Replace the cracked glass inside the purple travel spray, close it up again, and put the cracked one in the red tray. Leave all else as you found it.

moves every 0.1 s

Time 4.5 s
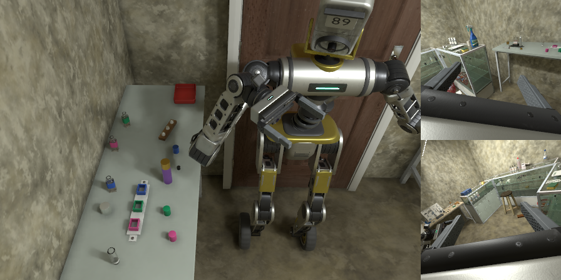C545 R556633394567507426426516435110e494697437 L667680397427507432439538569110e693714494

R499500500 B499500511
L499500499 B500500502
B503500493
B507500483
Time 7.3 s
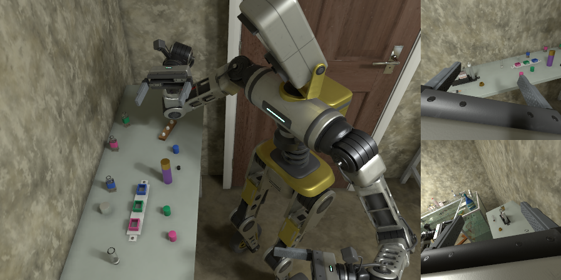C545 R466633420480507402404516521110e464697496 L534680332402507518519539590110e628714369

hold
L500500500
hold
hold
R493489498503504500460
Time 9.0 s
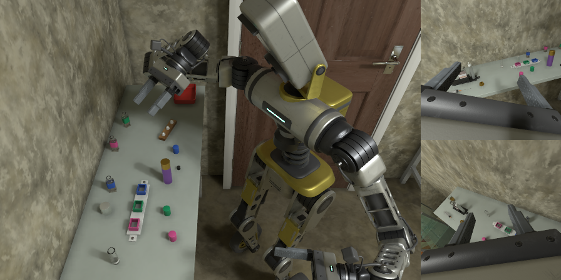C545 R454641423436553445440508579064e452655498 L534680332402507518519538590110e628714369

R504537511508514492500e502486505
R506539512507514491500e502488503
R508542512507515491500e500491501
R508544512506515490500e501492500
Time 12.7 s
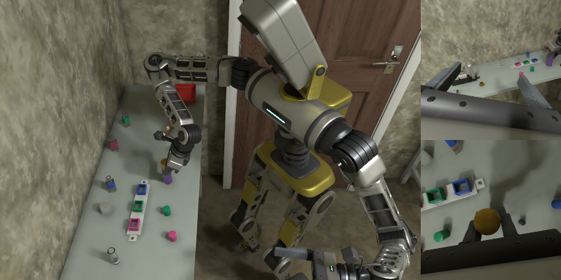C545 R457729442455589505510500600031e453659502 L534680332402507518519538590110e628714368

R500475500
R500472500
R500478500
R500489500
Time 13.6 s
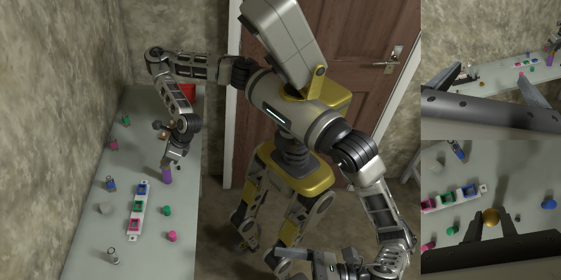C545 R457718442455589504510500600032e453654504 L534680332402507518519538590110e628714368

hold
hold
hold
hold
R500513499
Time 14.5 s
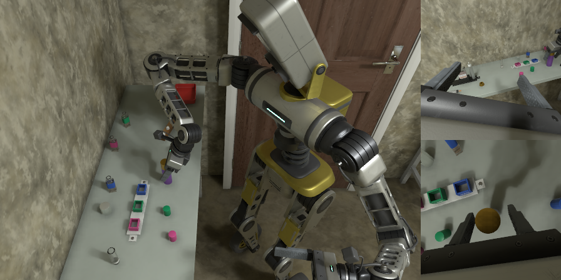C545 R457728442455589505510500600064e453658502 L534680332402507518519538590110e628714369

R500504500
hold
R500499500500500500460
R500499500500500500460
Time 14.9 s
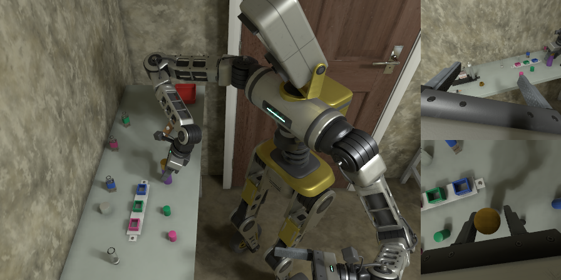C545 R457729442455589505510500600034e453659502 L534680332402507518519538590110e628714369

R500500500500500500460
R500500500500500500490
R500498500500500500490
R500487500500500500490
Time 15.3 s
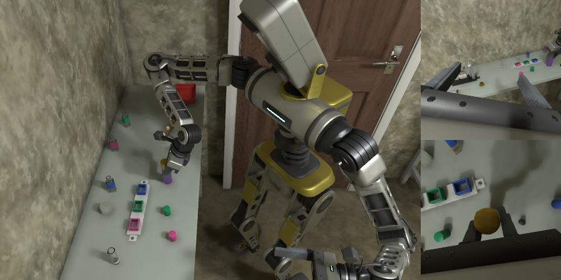C545 R457729442455589505510500600031e453659502 L534680332402507518519539590110e628714369

R500475500
R500473500
R500478500
R500488500
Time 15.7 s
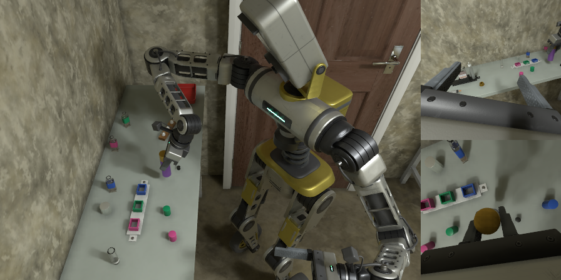C545 R457718442455589504510500600031e453654504 L534680332402507518519539590110e628714369

R500496500
hold
hold
R500492497500496500500 L490505509502501500460
R500484494500492500500 L479511519504503500460
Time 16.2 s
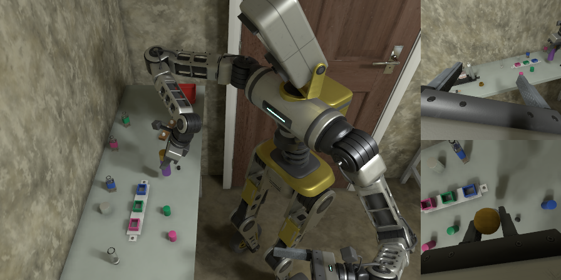C545 R458718442455589504509500600031e453653504 L533680332402507518519538590105e627714369

R501482487500489500500 L472515526505504500470
R502485478500487500500e498489491 L469518530506504499500
R503491468500485500500e497491481 L467519532506504499500
R504497461500484500500e497495472 L466520533506505499500
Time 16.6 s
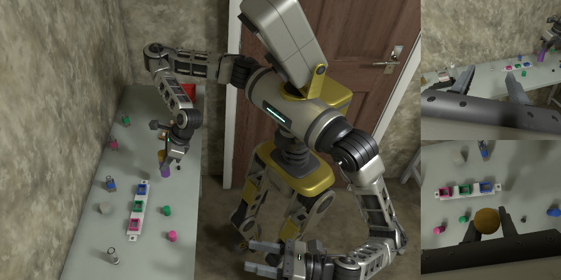C545 R458710432455589495488500599031e453649499 L518689346403506525526530592060e623718371

R504499458500484500500e497498471 L466521533507505499500
R504500457499484500500e499498471 L466521534507505499500
R505500456499484500500 L466521534506505499500
R505499457499484500500 L466521534506504499500
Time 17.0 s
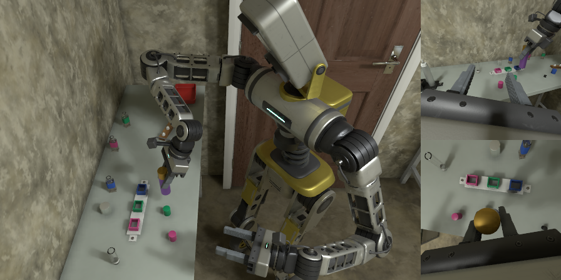C545 R460710413458589484464500593031e452648486 L503698361406504533533520592060e615722373

R505499459500484500500 L466522534507504499500
R504499463500486500500 L467522535507505498500e473512514
R504499472499489500500 L467522534506505498500
R502500482499493500500 L468522534506504498500
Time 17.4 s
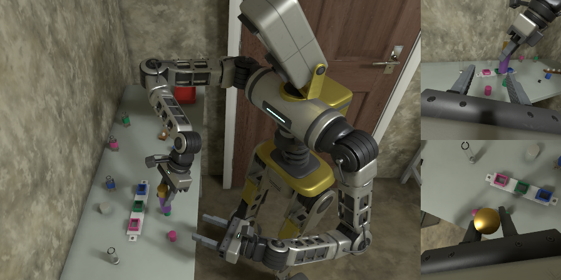C545 R463710397462589475445500584031e454649475 L488707376408502540540510591060e603727378

R501500491 L471520532506504498500
R501500497500499500500 L474518528505504499500
L478515523504503499500
L483512518503502499500
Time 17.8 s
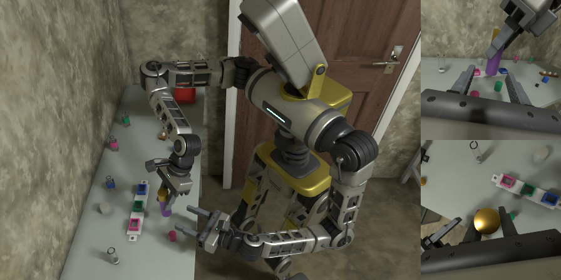C545 R463710395463589474443500582031e454649474 L476715388411500545545502589060e593730384

L491507510502501499500
hold
L500500500
hold
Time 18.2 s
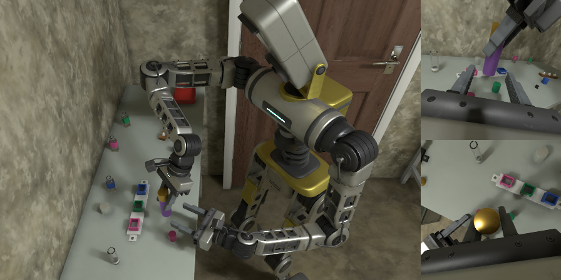C545 R463710395463589474443500582031e454649474 L474717391411500546546500589060e591730385

L499500501
L491500505
L482500509
L478500511e479500507
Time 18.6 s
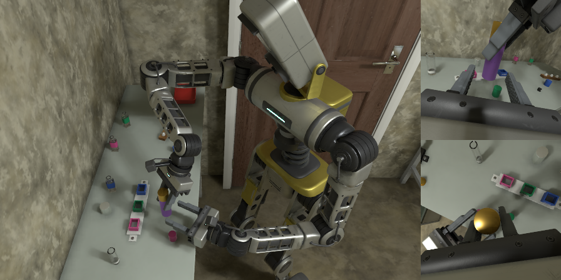C545 R463710395463589474443500582031e454649474 L468717394411500546546500589060e587730385

L479501511
R500499500 L481500510
L485500507
L492500504
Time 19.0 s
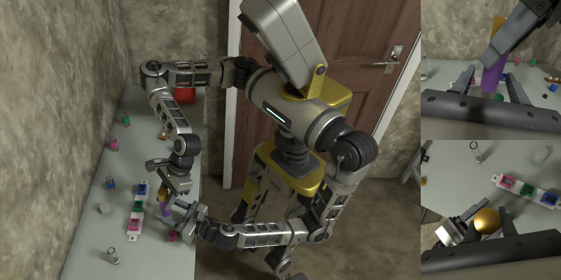C545 R463710395463589474443500582031e454649474 L461717398411500546546500589060e579729388

L497500502
hold
L501500500500500500460
L501500499500500500460
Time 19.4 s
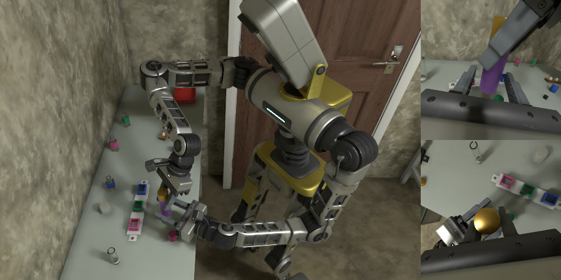C545 R463710395463589474443500582031e454649474 L460717398411500546546500589039e579729388

L500500499500500500460
L500500500500500500469
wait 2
R500500500500500500533
hold
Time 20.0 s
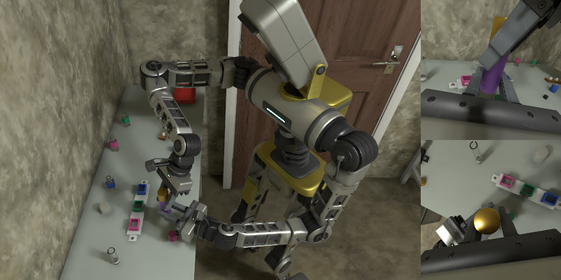C545 R463710395463589474443500582039e454649474 L460717398411500546546500589031e579729388

hold
hold
R500500501501503497500
R501499501503508490500
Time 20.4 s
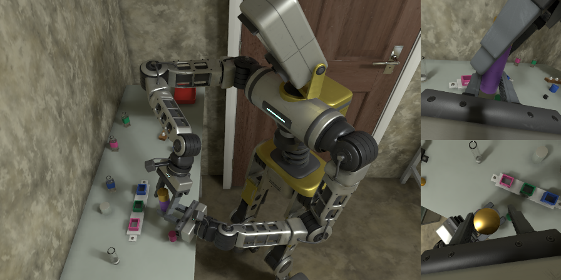C545 R463710395464590475444501583064e454649474 L460717398411500546546500589031e579729388

R502498501502517484500
R501498501500530482500
R501498501499540481500e501504494
R502498501500543482500
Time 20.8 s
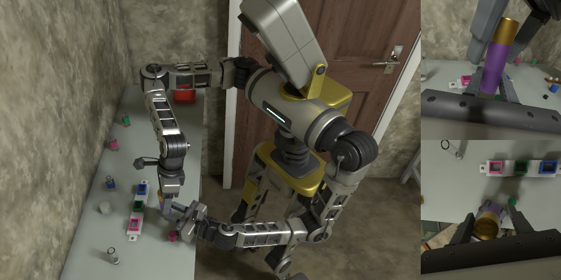C545 R463709395482597487485510598064e454651472 L460717398411500546546500589031e579729388

R502498501503543484484
R502498501505543485500
R501498500504543489500
R500499500502543495500
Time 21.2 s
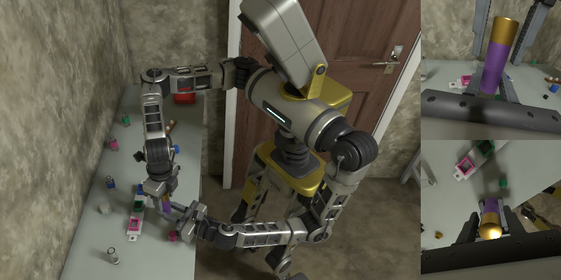C545 R464708396499600499550501586048e455653468 L460717398411500546546500589031e579729388

R500500500501543499500
R500500500500544500500e500496501
R500500500500534500460
R500500500500516500460
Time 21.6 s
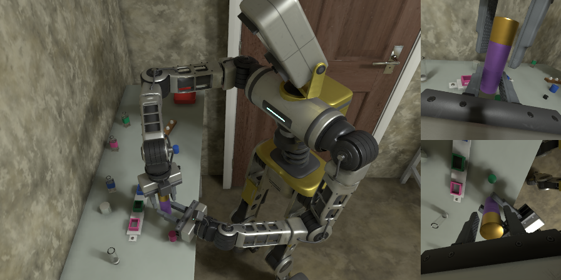C545 R464708396500600500589500546048e455652467 L460717398411500546546500589031e579729388

R500500500500504500463
hold
R500500500500486500500 L500500500500501500500
R500500500500463500500 L501500501500504500500
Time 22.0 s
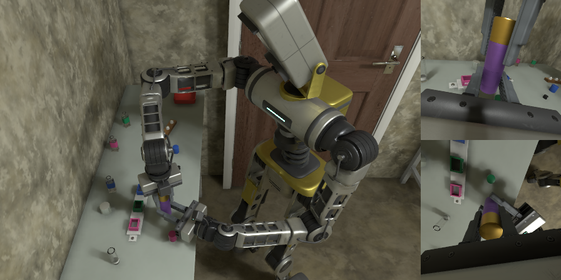C545 R464708396500600500589500546031e455652467 L460717398411500546546500589030e578729388

R500500500500446500500 L501500501500507500500
R500500500500441501500 L501500501500508500500
R500500500500441500500 L501500501500507500500
R500500500500441500500 L500500501500507500500
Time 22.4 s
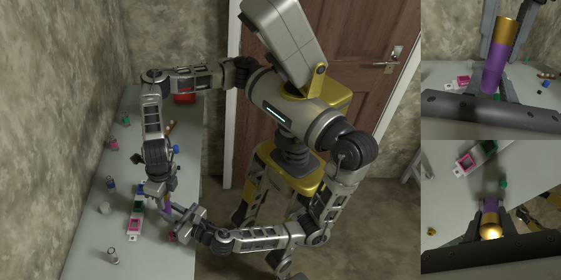C545 R464708396500600500523500597031e455653467 L461717398417500555555499583030e576728384

R499499500499441500500 L500500501499507500500
R500499500500441500500 L501500500499507500500
R500500500500441500500 L501500501500507500500
R500500500500441500500 L501500501500507500500
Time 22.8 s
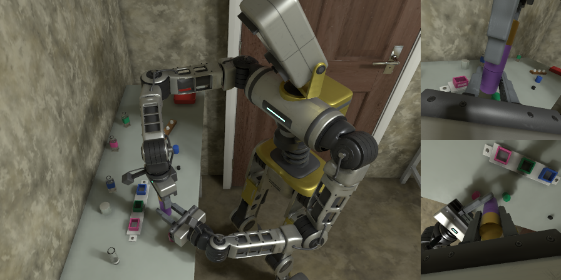C545 R464708396500600500439500579031e455654467 L461717398423500564564500577030e572726381

R500500500500441500500 L501500501500507500500
R500500500500441501500 L501500500500507500500
R500500500500442501500 L501500500500507500500
R499499500500442500500 L501500501500507500500
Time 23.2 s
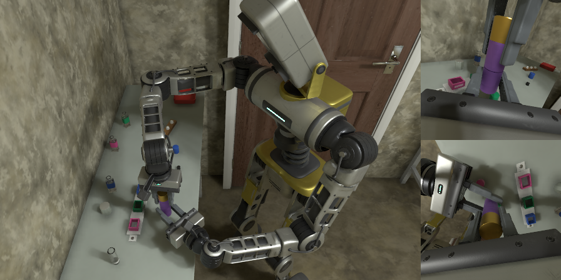C545 R464708395500600500400500502031e455654467 L461717399431500572572500569030e569724378

R499500501500441500500 L501500501500506499500
R499499500500441500500 L501500500500507499500
R500499500500441501500 L501500500500507500500
R500500500500441501500 L501500500500507500500
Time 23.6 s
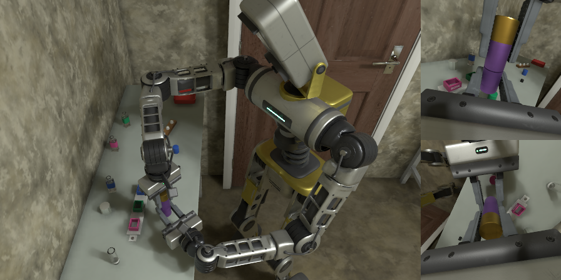C545 R464708395500600500436500423031e455655467 L461717399439500579579500561030e565721375

R500500501500441500500 L501500501500507500500
R499499501500441500500 L501500501500507500500
R499500500500441501500 L501500500500507500500
R500500500500441501500 L502500500500507500500
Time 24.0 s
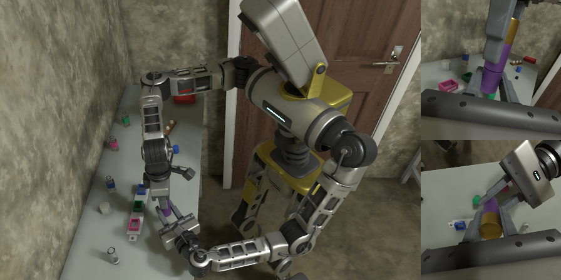C545 R464708396500600500521500402031e455655467 L462717399448500585585500552030e560718373

R500500500500441500500 L502500500500507500500
R499499500500441500500 L501500500500507500500
R499499500500441501500e500495501 L501500501500507500500
R500500500500441501500 L501500501500506500500
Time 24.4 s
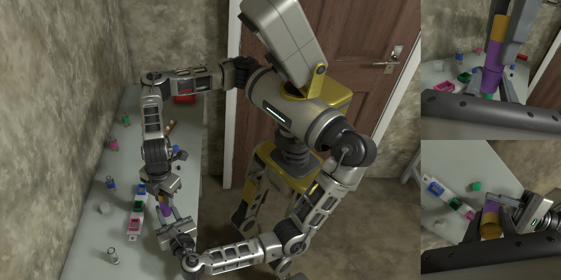C545 R464708396500600500589500455031e455655467 L462717400457500590590500543030e555715371

R500499500500455500500 L501499500500505500500
R500499500500479500500
hold
R500500500500499500500
